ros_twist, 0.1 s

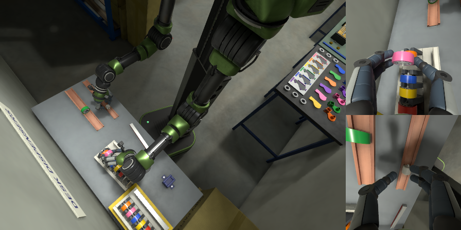R 477 -65 906, -4 -3 -100, -78 -62 5, 27, tips 0 -22 145, 12 22 146, -12 22 147. L 529 244 966, 60 -51 -61, -80 -38 -46, 40, tips 0 29 145, 12 -28 146, -12 -28 147. Base. Camera 483 514 1916, -32 -34 -89, -90 39 17

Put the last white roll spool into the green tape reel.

right_twist: {linear: {x: -0.010, y: -0.005, z: -0.005}, angular: {x: 0.00, y: 0.00, z: 0.00}}
right_gripper: {position: 0.027}
right_thumb: {thumb_x: 0.000, thumb_y: 0.000, thumb_z: 0.000}
right_index: {index_x: 0.000, index_y: 0.000, index_z: 0.000}
right_middle: {middle_x: 0.000, middle_y: 0.000, middle_z: 0.000}
left_twist: {linear: {x: -0.001, y: 0.000, z: -0.034}, angular: {x: 0.00, y: 0.00, z: 0.00}}
left_gripper: {position: 0.025}
left_thumb: {thumb_x: 0.000, thumb_y: 0.000, thumb_z: 0.000}
left_index: {index_x: 0.000, index_y: 0.000, index_z: 0.000}
left_middle: {middle_x: 0.000, middle_y: 0.000, middle_z: 0.000}
cmd_vel: {linear: {x: 0.000, y: 0.000}, angular: {z: 0.00}}
